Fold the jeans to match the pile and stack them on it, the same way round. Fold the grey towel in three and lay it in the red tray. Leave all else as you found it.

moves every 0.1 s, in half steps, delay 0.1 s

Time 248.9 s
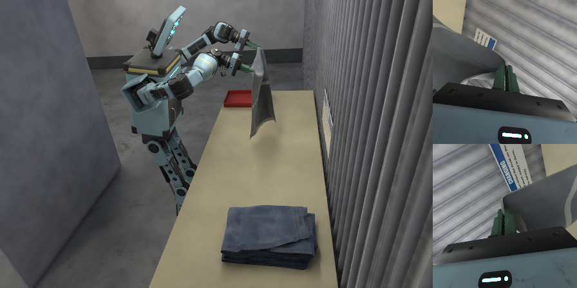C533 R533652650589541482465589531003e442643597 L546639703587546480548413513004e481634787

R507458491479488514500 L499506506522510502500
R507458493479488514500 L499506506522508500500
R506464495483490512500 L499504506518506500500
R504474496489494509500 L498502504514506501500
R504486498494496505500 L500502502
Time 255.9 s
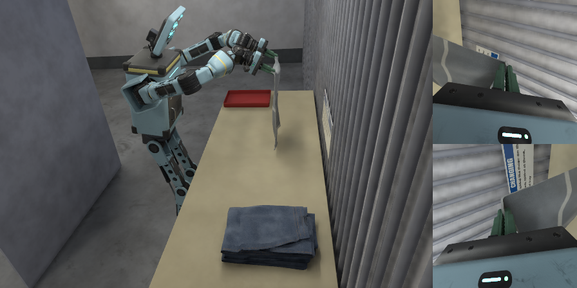C533 R560655645586548483453588509003e451644610 L572655707586548483547412491004e485643781

R528514497 L528516501500500498500
R528516495 L528516501
R526514497 L526516501
R522512498 L522512502
R516510498 L516508502
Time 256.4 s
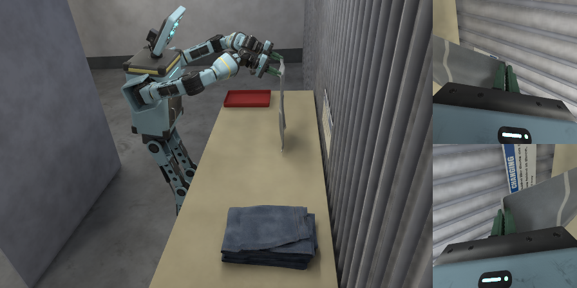C533 R568659644586547483453588509003e455647615 L580659707587547483546412491004e487646778

R506504499500500498500 L508504501502500498500
hold
L498500500
R500500500
hold
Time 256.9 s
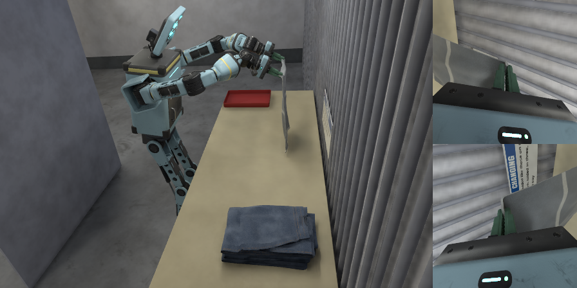C533 R569660644587547483454588509003e456648616 L581660707587546483546411491004e487647777

hold
hold
hold
hold
hold
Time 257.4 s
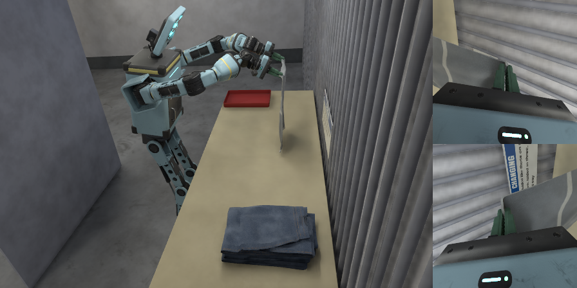C533 R569660644587547483454588509003e456648616 L581660707587547483546411491004e487647777

hold
R494510501500500504500 L494510503500500504500
R484520502501500506500e495496490 L487520507501500508500
R474532503501500508500 L477532510501500508500
R466538503501500508500 L467538509501500508500
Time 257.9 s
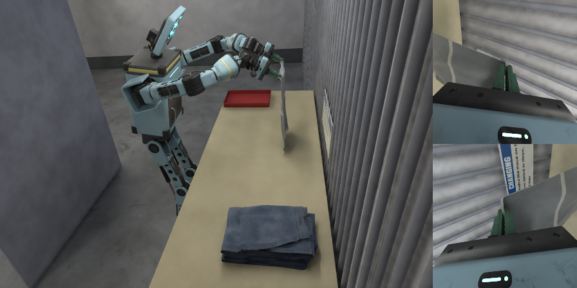C533 R567663644585549483452587509003e455648615 L579663708585550484549413491004e487647778

R464542503501500510500 L465542509503500510500
R464540505503500510500 L465540507503502510500
R462542506503500510500 L463542510503500510500e497504526
R460542506501500510500 L463542508503500508500e496504524
R460540506501500508500 L461538508501500508500e496506522
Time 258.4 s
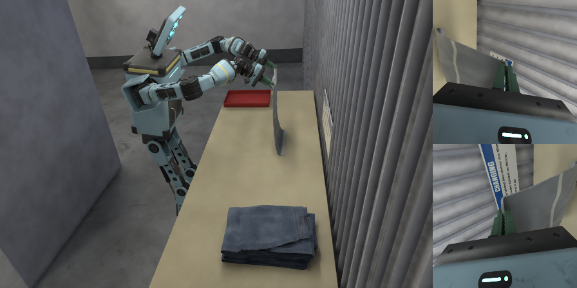C533 R557675646581556484445583511003e452650608 L569675710581557484555418489004e487650786

R460538506501500508500 L461538508501500508500
R463538508501500508500 L463538508501500508500
R460542506501502508500 L463542508503500508500
R460540506501500508500 L463538508503500508500
R460538506501500508500 L461538508501500508500
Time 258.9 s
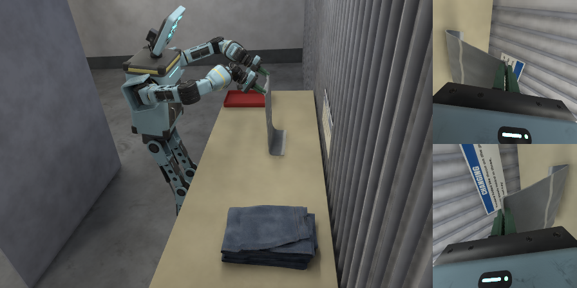C533 R546685648577562484439579512003e450653603 L558686712577562485561421488004e486653792

R461538508503500508500e493504487 L461538508501500508500
R461540508503500510500 L461540508503500510500
R462540506501500512500 L461540508503500512500
R462540506501500514500 L460540506503500512500e499504508
R461542508501500514500 L461542508503500514500e499504508
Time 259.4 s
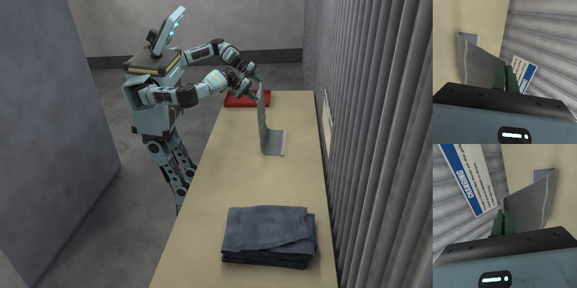C533 R534697650571569486432572513003e447656599 L546697715571569486568428486004e485656797

R460540506501502512500 L463540508501500512500e499508508
R460538506503502512500 L461538508501500512500
R461540508503500512500 L461538508503500512500
R459542508501500512500 L461540508503500512500
R460540506501500512500 L461542508503500512500
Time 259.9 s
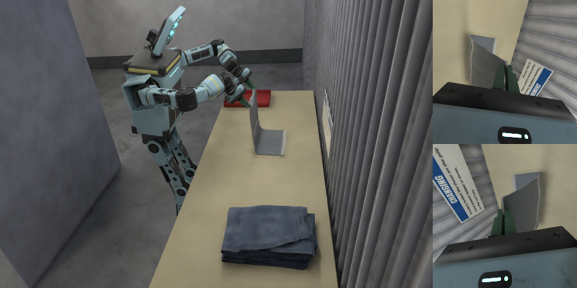C533 R524707652564576487425565515003e446659597 L537707717564576487575435485004e485658799

R460540506501500512500 L461542508503500512500
R460540506503500512500 L461540508503500512500
R461540508503500514500 L461540508501498514500
R461540508501500514500e498508498 L461540508501498514500
R459540508501500514500e498508498 L461540508503500514500
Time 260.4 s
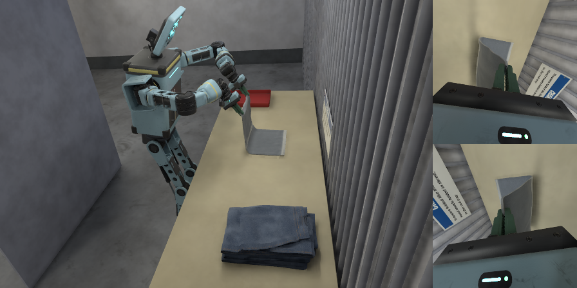C533 R513718654554583489418556516003e445664595 L526718719554583489582444484004e485663801

R459538508504500516500e498512496 L459540508504500516500
R458542506504500516500e500516496 L459540508504500516500
R460540506502500516500 L461538508503500514500
R460538506502500516500 L461540508504500516500
R459538508503500514500 L459538508504500516500e498510502
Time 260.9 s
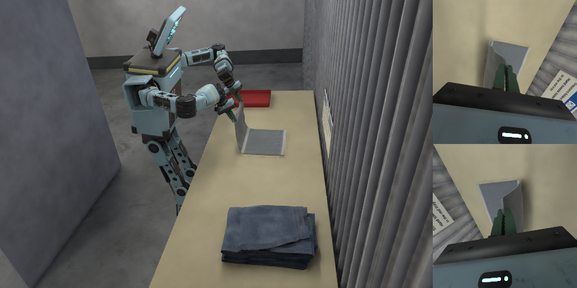C533 R502729657542590491411543517003e445667594 L514729721543590492588456483004e485667802

R458540506503500514500 L459540508503500514500e498510502
R458540506501500514500 L459540508501500514500e498514502
R459540508502500516500 L459540508504500516500
R461536508504500516500 L463536508503500514500
R468528505503502512500 L468530505501500512500
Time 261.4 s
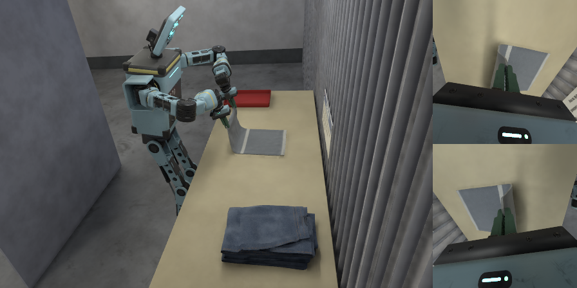C533 R490741659529596494406529518003e444673594 L502741723529596494594470482004e484672802

R476522504501500508500 L476522504501500508500
R488512503500500504500 L488512503
L496504502502500502500
hold
hold
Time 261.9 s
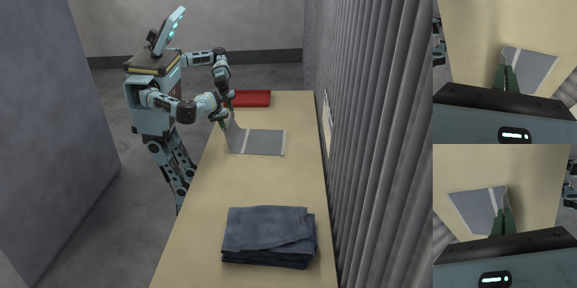C533 R487744660526597495405526519003e444675594 L499744724525597495595474481004e484674802

hold
E498505
E490523
E481544
E476554
E481543
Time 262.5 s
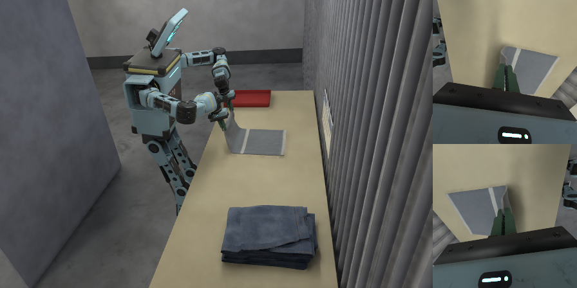C533 R487744660526597495405526519003e444675594 L499744724525597495595474481004e484674802

hold
hold
hold
hold
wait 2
R508500498500500502500 L508500498500500502500
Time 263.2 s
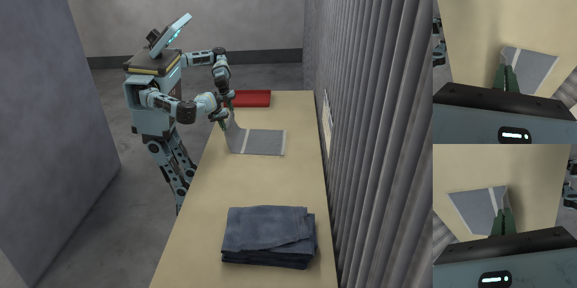C533 R487744660526597495405526519003e444675594 L499744724525597495595474481004e484674802

R516502497501500506500 L518502496499500506500
R525504495502500508500 L527504495500500508500
R533506493502500508500 L533506493502500508500
R535508493500500508500 L535508493502500508500
R535510493500498508500 L535510493502500508500
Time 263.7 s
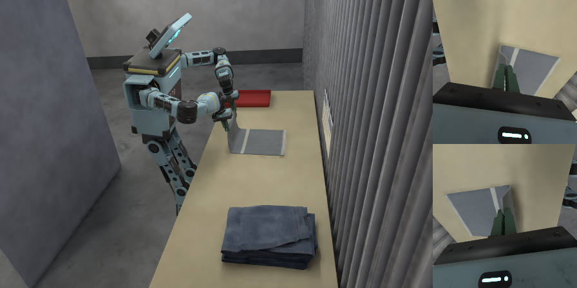C533 R492745659521598496404521519003e445675595 L505745723521598496596479481004e485674800

R535512493502500508500 L536512495502500508500
R535512493502500508500 L533512493502500508500
R533512493502500508500 L533514493502500508500
R533514493502500508500 L533516493502500508500
R533518493501500506500 L533518493502500508500
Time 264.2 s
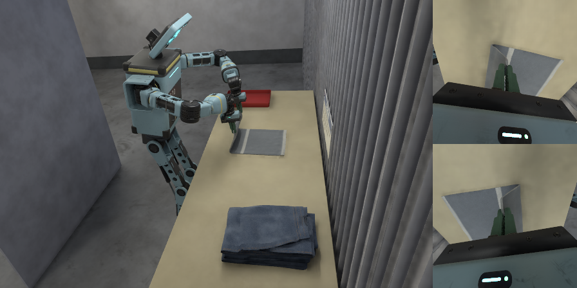C533 R502749657512599498403512519003e449678601 L515749721512599497597488481004e487677794

R531520492501500506500e514506520 L532520496502500508500
R529522494501500506500e515506524 L530522496501500506500
R531524494501500506500 L529524494501500506500
R529526494499500506500 L527524495503500505500
R527528495499500506500 L525528495503500505500
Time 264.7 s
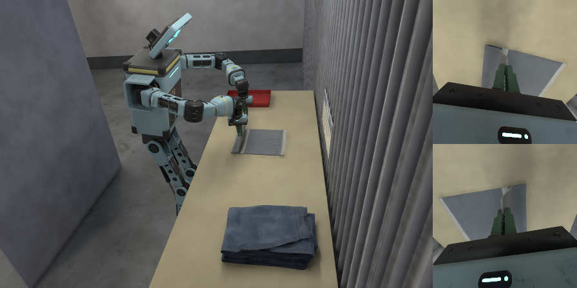C533 R510754655507600499402507519003e452680605 L523754719506600498598494481004e488680788

R525528495501500506500 L526528497501500506500
R525526495501500506500 L526528497502500508500
R524528495502500508500 L524530495502500508500
R524530495502500508500 L524530495501500506500
R522532496501500506500 L520532496501500506500
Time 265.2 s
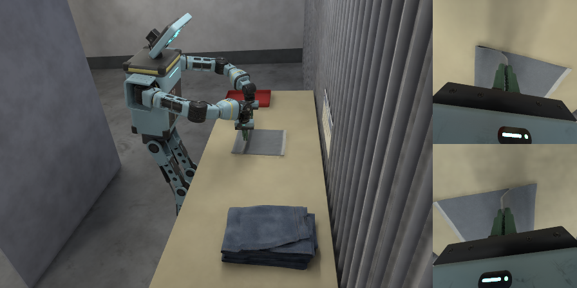C533 R517762653500600500402500519003e455685614 L530762718499600500598501481004e488685779

R522534496499500506500 L520534496501500506500
R520532496499500506500 L518534498501500506500
R520534498501500506500 L518534498501500506500
R518534496501500506500 L516534497503500505500
R514534497499500506500 L514534497503500505500
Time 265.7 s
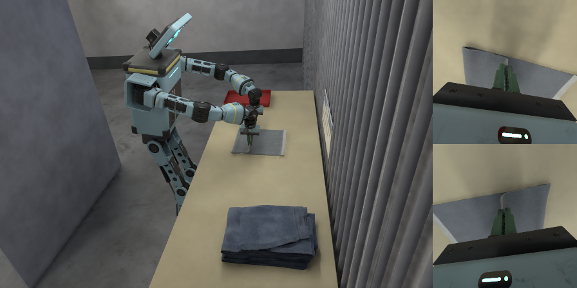C533 R523771653493600502402493519003e458692626 L535771717493600500598507481004e486692768

R512528498499500504500 L510528498501500506500
R508520498 L506520499501500504500
R504510499 L502510500
L500504500
R500500500500500502500
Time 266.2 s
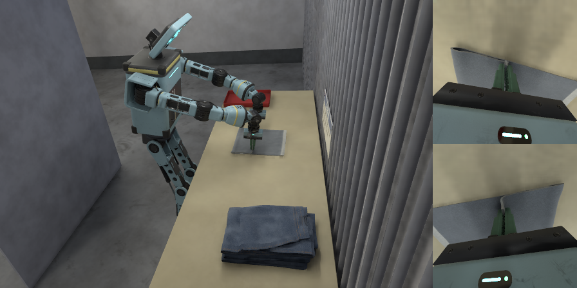C533 R525778652490599502402490519003e460696638 L538777716489599502598511481004e483696755

hold
hold
R500500498
hold
R500500500500500498527 L500500500500500500526
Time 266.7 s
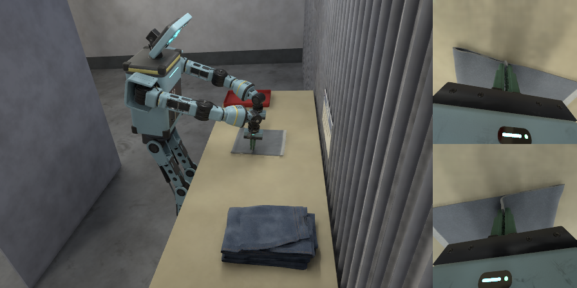C533 R525778652489599502402489519003e460696639 L538778716489599502598511481004e483697755

R500500500 L502500502500500498500
R502500500500500498500
R502498500499500496500 L502500502499500496500
R502498500 L502500500
R502500500499502496500 L504500499501500496500
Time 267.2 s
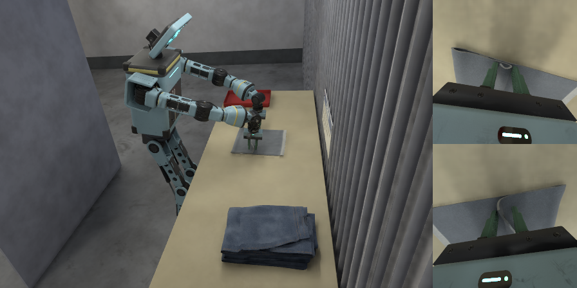C533 R525778652491600501402491519030e459696636 L538778716491600501598509481030e484696757

R504502501499500496500 L505500497499500496500
R514500497498500492500 L514500497498500492500
R522498498498500488500 L522498498498500488500
R525498495497500486500 L525498495497500486500
R525500495499500486500 L525500495497500486500
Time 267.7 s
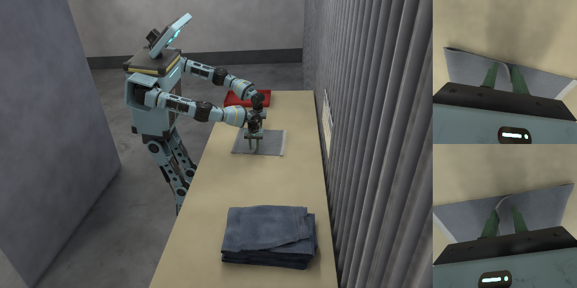C533 R528777651498600500402498519030e459696635 L541778716498600500598502481030e484696759

R525500495499500486500 L524500495497500486500e502492502
R524498495497500486500 L524500495497500486500e504492501
R524498495497500486500 L525498495497500486500
R524496495498500488500 L524496495498500488500
R518478496498500488500e502482481 L520478496498500488500
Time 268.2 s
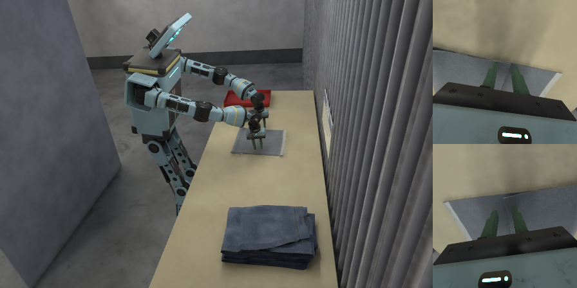C533 R536777650512599497403512519030e459696634 L548777714512599498597488481030e484695759

R514464497498500490500e502470467 L514462497498500488500
R510458498498500490500e502470467 L510458500498500490500
R504464501499500494514 L504464499499500494514
R490464500500500502500 L492464502500500502500
R474470503502500510500 L476468505502500510500
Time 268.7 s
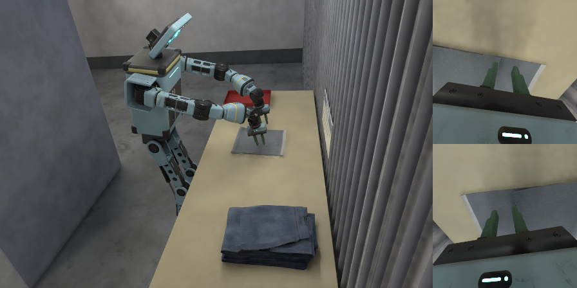C533 R539768649520598495404520519031e460689627 L551769714520598496596480481030e487689765

R470470504502500512500 L471470506502500512500
R471468506502500512500 L471470506502500512500
R471470506503500514500 L471470506503500514500
R473476505502500512500 L475474505502500512500
R486486501501500506500 L486486501
